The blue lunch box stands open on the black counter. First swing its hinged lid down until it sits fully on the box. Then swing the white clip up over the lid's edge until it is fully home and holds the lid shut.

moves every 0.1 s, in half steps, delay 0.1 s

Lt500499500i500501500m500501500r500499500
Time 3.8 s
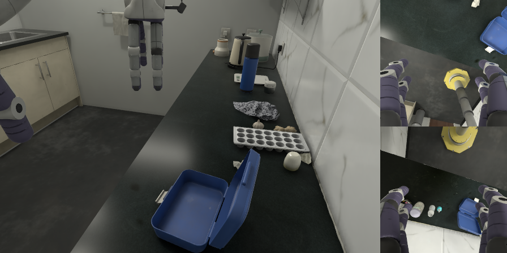C531 R445537278500600500491500600202t529383735i529616735m471616735r471384735e360467197 L469556428500600500509500400202t529617735i529383734m471383734r471617734e381472507

L503500495500504500500t500488500i500512500m500512500r500488500
L510500484502510499500i500512500m500512500r500488500
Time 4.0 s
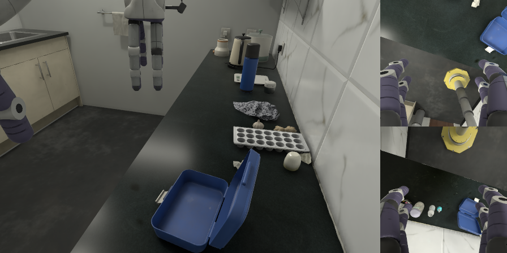C531 R445537278500600500491500600202t529383735i529616735m471616735r471384735e360467197 L469556428500600500509500400202t529616735i529384735m471384735r471616735e381472507

L518498469503518497500t500490500i500511500m500511500r500489500
L525496455503526495500t500494500i500511500m500511500r500489500
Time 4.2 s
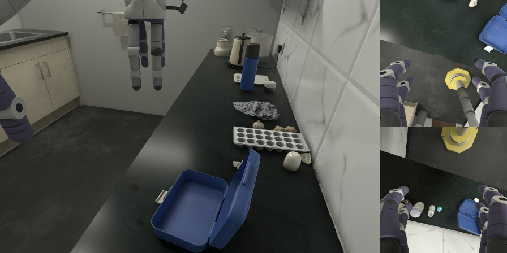C531 R445537278500600500491500600202t529383735i529616735m471616735r471384735e360467197 L471556426501600500504500400185t529605735i529395735m471395735r471605735e382471505

L532496447503532495500t500495500i500511500m500511500r500489500
L536496444504534492500t500494500i500511500m500511500r500489500
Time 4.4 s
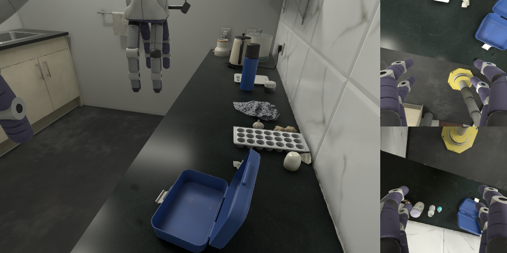C531 R445537278500600500491500600202t529383735i529616735m471616735r471384735e360467198 L474555421502600502494502400175t529602735i529401735m471401735r471599735e385469501

L538496440504536492500t500493500i500511500m500511500r500489500
L535498439504536492500t500492500i500511500m500511500r500489500
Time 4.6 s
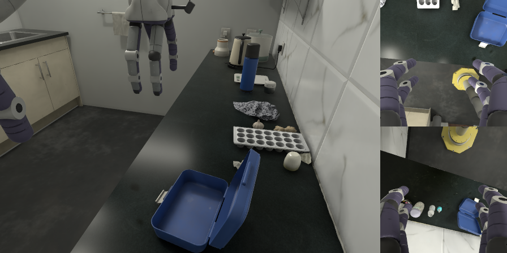C531 R445537278500600500491500600202t529383735i529616735m471616735r471384735e360467198 L478555415504600503481504402165t529598735i529408735m471408735r471592735e389466496

L537496441502536493500t500492500i500511500m500511500r500489500
L538496442501536492500t500492500i500511500m500511500r500489500
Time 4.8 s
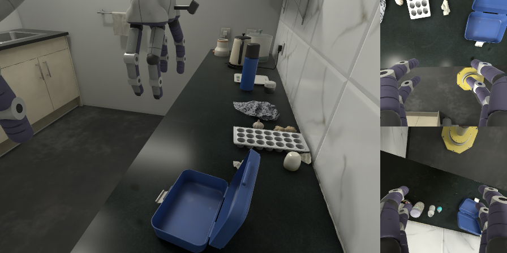C531 R445537278500600500491500600202t529383735i529616735m471616735r471384735e360467198 L481555409507600505468506405152t529592735i529415735m471415735r471585735e393463490

L538498442502536490500t500491500i500512500m500512500r500489500
L535498442502534490500t500491500i500512500m500512500r500488500e529498466
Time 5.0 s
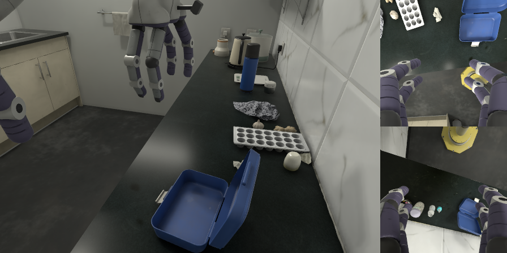C531 R445537278500600500491500600202t529383735i529616735m471616735r471384735e360467198 L486555403509599504456508411140t529587735i529422735m471422735r471578735e396462486

L537498441502534490500t500491500i500511500m500511500r500489500
L538498440501536492500t500491500i500505500m500505500r500495500
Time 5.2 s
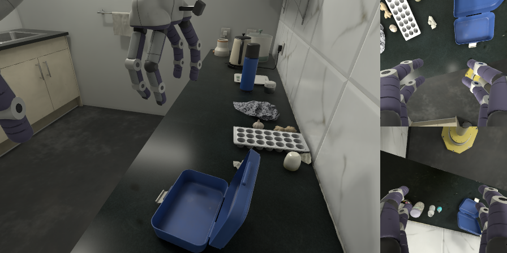C531 R445537278500600500491500600202t529383735i529616735m471616735r471384735e360467198 L489554397512599505445511417127t529581735i529429735m471429735r471571735e399461481

L538498442502536493500t500490500i500504500m500504500r500496500
L536498444502536493500t500490500
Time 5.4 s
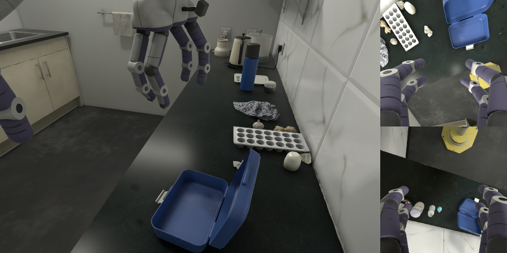C531 R445537278500600500491500600202t529383735i529616735m471616735r471384735e360467198 L493554391514599504434513426117t529575735i529433735m471433735r471568735e403461476

L536498444502536490500t500501500i500503500m500503500r500497500
L536500444502536490500t500495499i500512499m500512499r500487499
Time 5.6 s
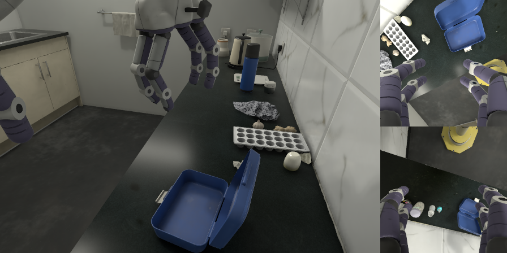C531 R445537278500600500491500600202t529383735i529616735m471616735r471384735e360467198 L497554385517599504426515435110t529569735i529434735m471434735r471566735e406460472

L537500441502536490500t500496500i500501500m500501500r500499500
L535500442501534492500t500491499i500508499m500508499r500492499
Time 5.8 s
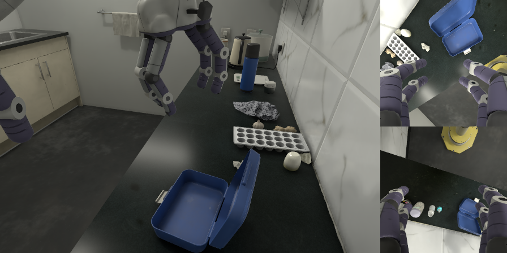C531 R445537278500600500491500600202t529383735i529616735m471616735r471384735e360467198 L501554379520598503418518446103t529569734i529440734m471440734r471560734e409461467

L536500444501534492500t500498500i500494500m500494500r500506500
L538500445502536490500r500505500
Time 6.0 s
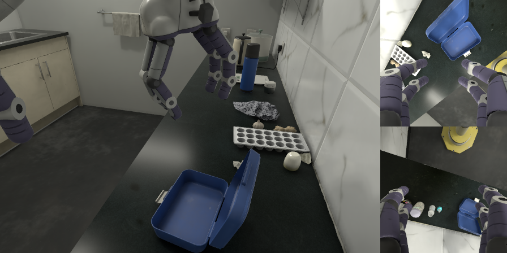C531 R445537278500600500491500600202t529383735i529616735m471616735r471384735e360467198 L505554372522598501412520457098t529564734i529441734m471441734r471559734e411461463

L538502445502536490500
L538502442502536490500t500501500e524518470
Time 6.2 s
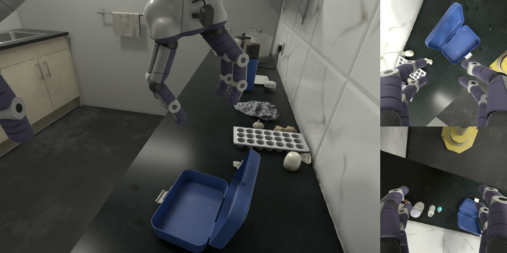C531 R445537278500600500491500600202t529383735i529616735m471616735r471384735e360467198 L509554367524597500408523469103t529565734i529436734m471436734r471564734e414462459

L538504442501536492500
L538506442504536492500
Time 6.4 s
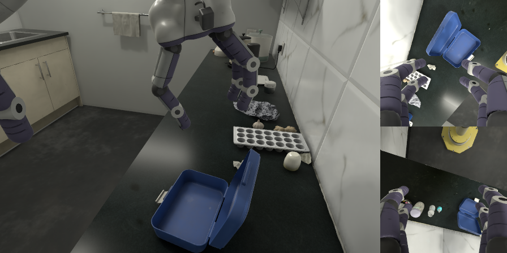C531 R445537278500600500491500600202t529383735i529616735m471616735r471384735e360467198 L513554360526597498405525482104t529565734i529435734m471435734r471565734e417463455

L538506442504536492500
L537506441502536490500
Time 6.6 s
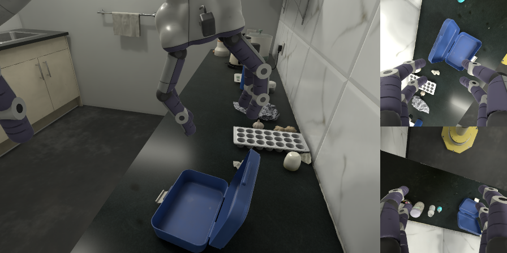C531 R445537278500600500491500600202t529383735i529616735m471616735r471384735e360467198 L517555354527596496404527496105t529565734i529435734m471435734r471565734e420465451

L538510445501534492500e528532477
L538514445501536492500e538556484
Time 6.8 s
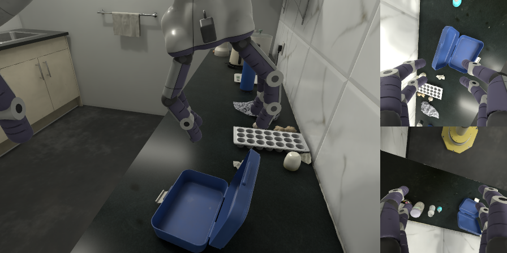C531 R445537278500600500491500600202t529383735i529616735m471616735r471384735e360467198 L521556348529596493405529508105t529565734i529435734m471435734r471565734e422467446

L536520449502534490500e541568489
L531526456501530492500e536568493
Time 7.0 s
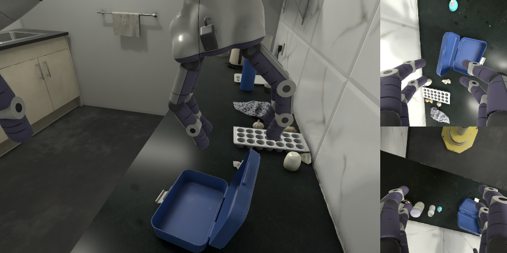C531 R445537278500600500491500600202t529383735i529616735m471616735r471384735e360467198 L525557342529595491407530522105t529565734i529435734m471435734r471565734e426472443

L521524469501524492500e526552499
L513522484501516494500
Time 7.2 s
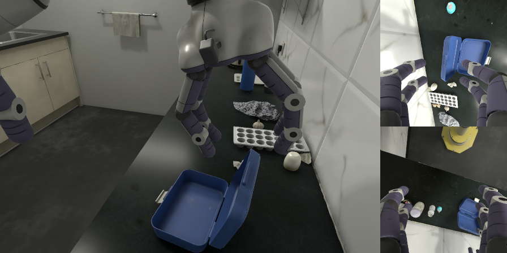C531 R445537278500600500491500600202t529383735i529616735m471616735r471384735e360467198 L528560338530595488411532532105t529565734i529435734m471435734r471565734e430479442

L506516495499508496500
hold
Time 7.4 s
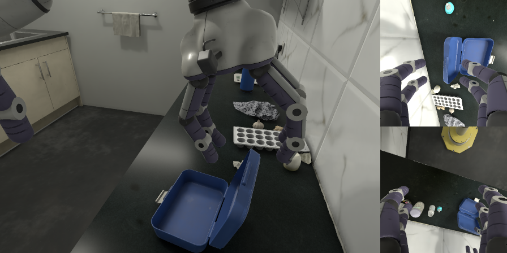C531 R445537278500600500491500600202t529383735i529616735m471616735r471384735e360467197 L529562336531594488413533536105t529565734i529435734m471435734r471565734e432483441

hold
hold
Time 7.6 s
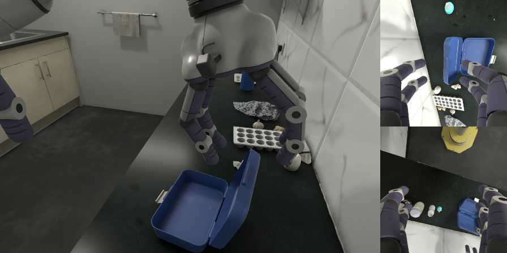C531 R445537278500600500491500600202t529383735i529616735m471616735r471384735e360467197 L529562336531594487413534537105t529565734i529435734m471435734r471565734e432483442

L499508498t500499500i500501500m500501500r500499500
L502556499t500495500i500505500m500505500r500495500
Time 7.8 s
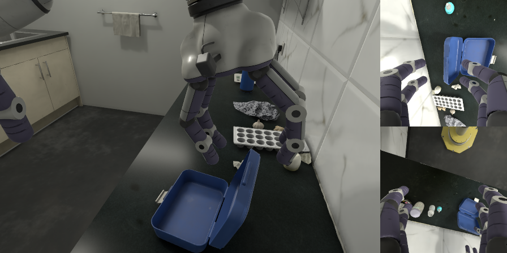C531 R445537278500600500491500600202t529383735i529616735m471616735r471384735e360467197 L529562336531594487413534536105t529565734i529435734m471435734r471565734e432483442

L503606497
L500614500501500504500t500495500i500505500m500505500r500495500e518548500
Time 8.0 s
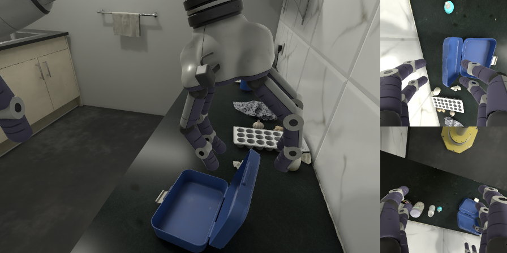C531 R445537278500600500491500600202t529383735i529616735m471616735r471384735e360467197 L529569336531594487413534537100t529562734i529437734m471437734r471563734e433484442

L495588504502500506500t500495500i500505500m500505500r500495500
L487564506502500509500t500494499i500508499m500508499r500492499
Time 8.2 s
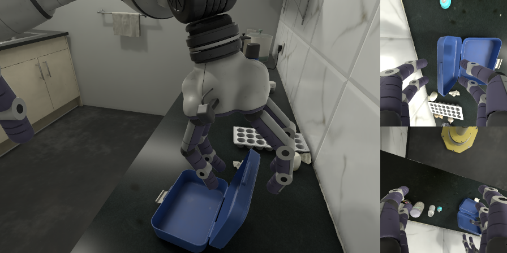C531 R445537278500600500491500600202t529383735i529616735m471616735r471384735e360467197 L529579336530595488413533537095t529560734i529439734m471439734r471561734e435489442

L479558509504500507500t500498500i500503500m500503500r500497500e504514499
L476542509t500492499i500511499m500511499r500489499e498498504
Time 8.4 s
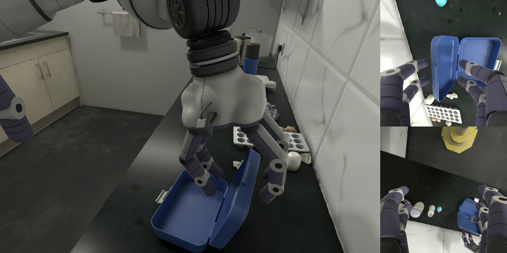C531 R445537278500600500491500600202t529383735i529616735m471616735r471384735e360467197 L528585337528595488412530537088t529557734i529443734m471443734r471557734e436492441

L475516511t500501501i500498501m500498501r500502501e493490516
L469490513
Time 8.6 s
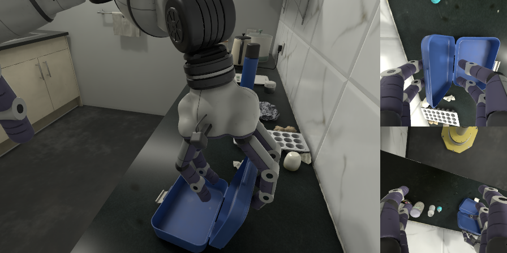C531 R445537278500600500491500600202t529383735i529616735m471616735r471384735e360467197 L525591338526596490411528537079t529553734i529448734m471448734r471552734e436493441

L464486517
L464490517
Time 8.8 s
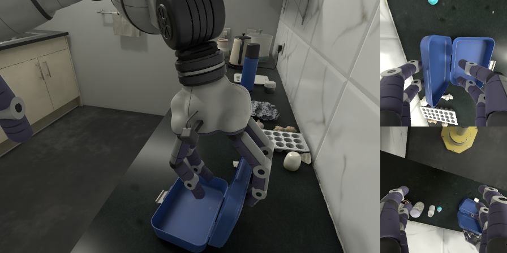C531 R445537278500600500491500600202t529383735i529616735m471616735r471384735e360467197 L522590339527596489412529537086t529556735i529444735m471444735r471556735e435491444

L464494517
L462496516
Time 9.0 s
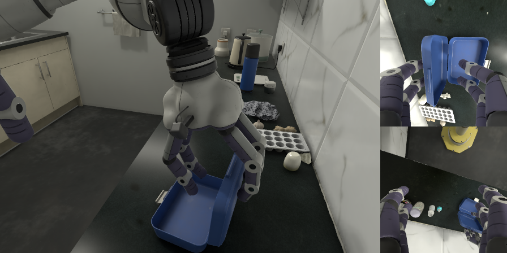C531 R445537278500600500491500600202t529383735i529616735m471616735r471384735e360467197 L518589341527596489412529537087t529556735i529443735m471443735r471557735e433489447

L462498516499500498500
L463506515496500495500
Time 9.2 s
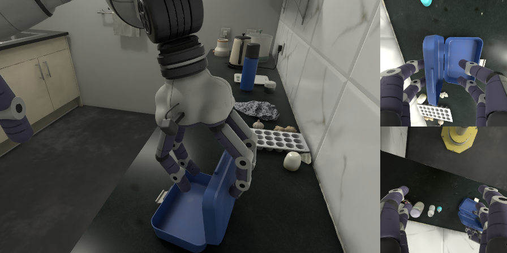C531 R445537278500600500491500600202t529383735i529616735m471616735r471384735e360467197 L514588342527596489412529537088t529556735i529443735m471443735r471557735e432488451

L466514515495500491500
L473518512495502491500
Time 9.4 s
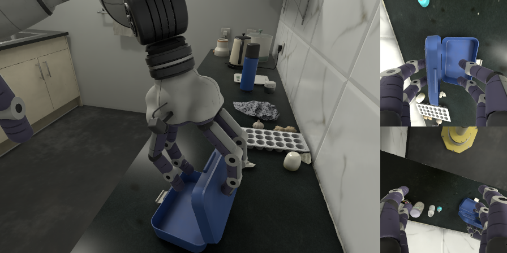C531 R445537278500600500491500600202t529383735i529616735m471616735r471384735e360467197 L510589344530595488413533536088t529556735i529443735m471443735r471557735e430487455

L476524509496502493500e486496530
L481524508496500495500e486484517
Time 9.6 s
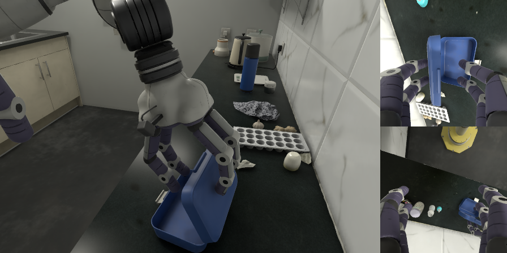C531 R445537278500600500491500600202t529383735i529616735m471616735r471384735e360467197 L508591345534593486414537536088t529556735i529443735m471443735r471557735e428487459

L481526508496500495500e487486516
L481526508498500494500e493498516
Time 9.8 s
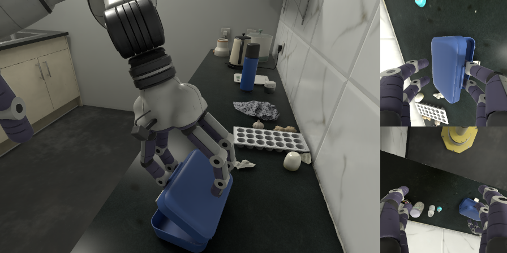C531 R445537278500600500491500600202t529383735i529616735m471616735r471384735e360467197 L506594346536592485415539535088t529557735i529443735m471443735r471557735e427486461

L481530508499500496500
L478528511499500498500
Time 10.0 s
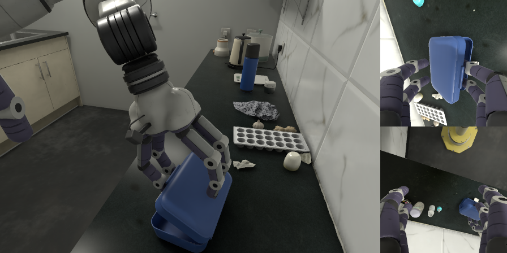C531 R445537278500600500491500600202t529383735i529616735m471616735r471384735e360467197 L504596347539591484416542535088t529557735i529443735m471443735r471557735e426485463

L470524514
L467518514
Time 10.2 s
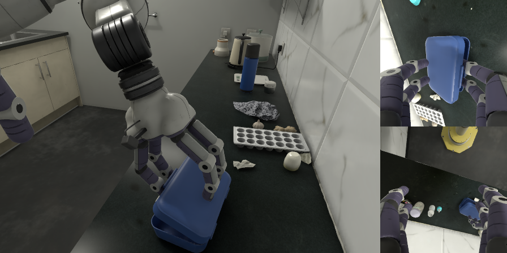C531 R445537278500600500491500600202t529383735i529616735m471616735r471384735e360467197 L502599348539590484417543535088t529557735i529443735m471443735r471557735e426486464

L472516513
L476512509502500506500
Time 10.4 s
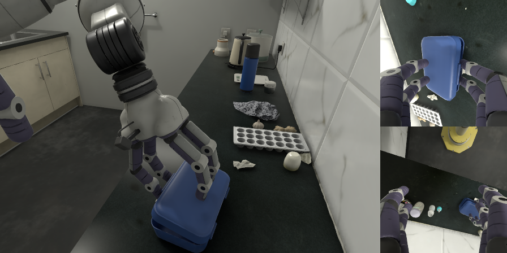C531 R445537278500600500491500600202t529383735i529616735m471616735r471384735e360467197 L498601349540590483417543535088t529557735i529443735m471443735r471557735e425486466

L481508508502500509500
L488502505502500506500
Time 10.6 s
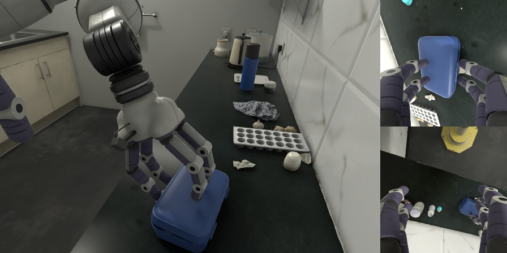C531 R445537278500600500491500600202t529383735i529616735m471616735r471384735e360467197 L496603350538591484416541535088t529557735i529443735m471443735r471557735e424487467

hold
hold
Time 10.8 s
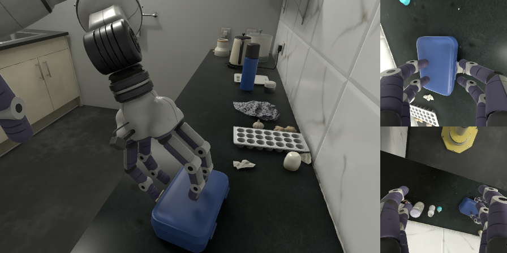C531 R445537278500600500491500600202t529383735i529616735m471616735r471384735e360467197 L495603351537592484415540535088t529557735i529443735m471443735r471557735e424486468

hold
L487482506501494510500t500488500i500512500m500512500r500488500
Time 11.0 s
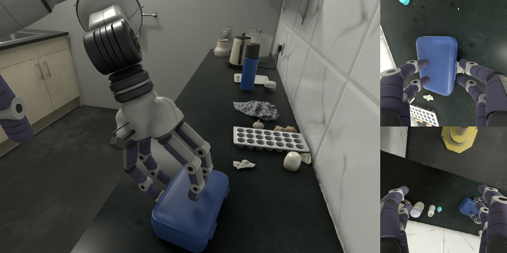C531 R445537278500600500491500600202t529383735i529616735m471616735r471384735e360467197 L495603351537592485415540535088t529557735i529443735m471443735r471557735e424486467

L473464512503484519500
L466462515503468531500t500488500i500512500m500512500r500487500
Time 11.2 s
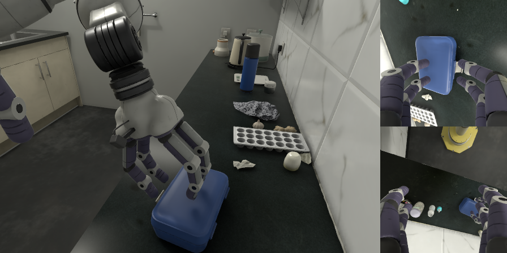C531 R445537278500600500491500600202t529383735i529616735m471616735r471384735e360467197 L493601351533593486413536533076t529550735i529449735m471448735r471552735e424486467

L465482514505452540500t500496499i500506499m500506499r500494499e513490463
L467498514505432543500t500488497i500516496m500516496r500484496e519494451
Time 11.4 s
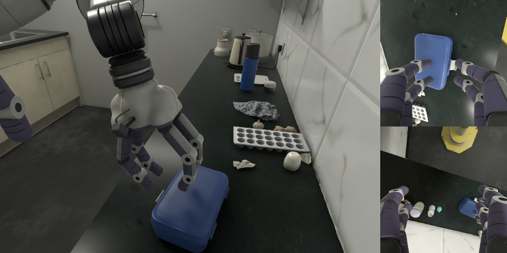C531 R445537278500600500491500600202t529383735i529616735m471616735r471384735e360467197 L489597353524596490406526521063t529544735i529455735m471455735r471544735e423483467

L468508511505420540500t500496499i500505499m500505499r500494499e519494448
L472506510505426527500t500491498i500512497m500512497r500488497e510490463
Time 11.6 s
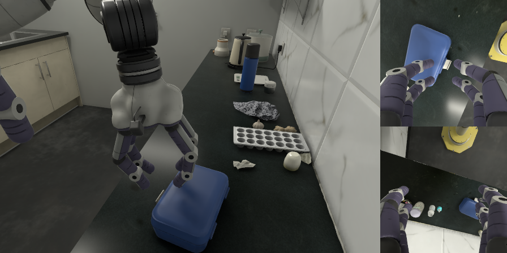C531 R445537278500600500491500600202t529383735i529616735m471616735r471384735e360467197 L485598355511599495401511496049t529538733i529463733m471463733r471537733e425483463

L480502507504440515500t500505502i500494502m500494502r500507502e504486476
L484502508504450507500e500486484
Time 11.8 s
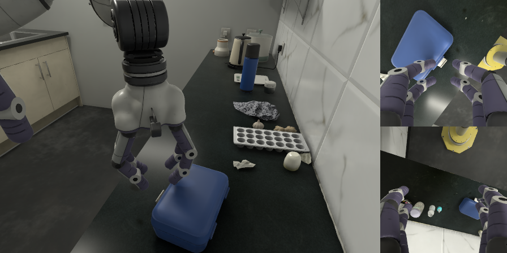C531 R445537278500600500491500600202t529383735i529616735m471616735r471384735e360467198 L482598356504600498405503470043t529535733i529466732m471466732r471533732e426482459

L485502507504450507500e498488491
L481500508501434504500t500502500
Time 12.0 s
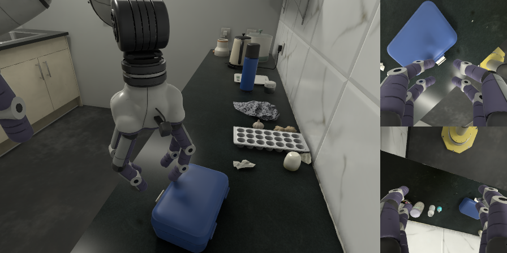C531 R445537278500600500491500600202t529383735i529616735m471616735r471384735e360467197 L480598357502600499411501454055t529541735i529460734m471460734r471540734e426481457

L479500509500418503500
L479508509500424500500
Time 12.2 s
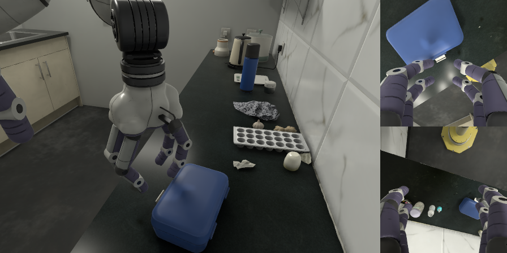C531 R445537278500600500491500600202t529383735i529616735m471616735r471384735e360467197 L478598358500600500427500432057t529542735i529459734m471459734r471541734e425479457

L485518507500440500500
L491530502501460502500e502502496
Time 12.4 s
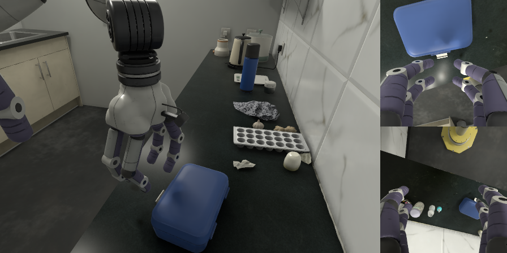C531 R445537278500600500491500600202t529383735i529616735m471616735r471384735e360467197 L476599359501600500448500415057t529542734i529459734m471459734r471542734e424476457

L498534501501478502500
L500550500500490500500i500499500
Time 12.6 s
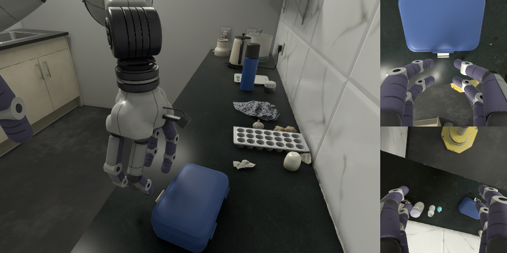C531 R445537278500600500491500600202t529383735i529616735m471616735r471384735e360467197 L475603359500600500459500409057t529542734i529459734m471459734r471542734e424475456

L503562497
L504562499
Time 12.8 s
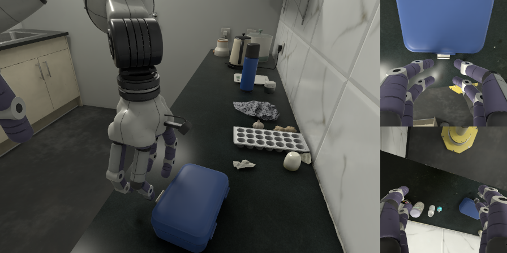C531 R445537278500600500491500600202t529383735i529616735m471616735r471384735e360467197 L475608359500600500462500407058t529542734i529459734m471459734r471542734e425477455

L507548499
L504534499
